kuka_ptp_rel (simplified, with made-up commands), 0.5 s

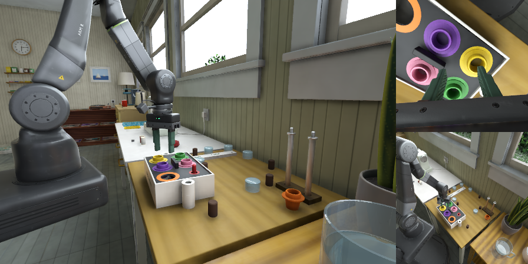R joints 4 30 118 0 33 -23, 375 -85 115, 0 0 -100, -33 94 0, 50. Torso joints 450. Base. Camera 13 -668 298, 65 73 -19, 74 -67 -1

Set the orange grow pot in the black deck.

PTP_REL {A1 15.47, A2 6.18, A3 -13.32, A4 -0.07, A5 7.12, A6 -15.42}
GRIP(56.0)
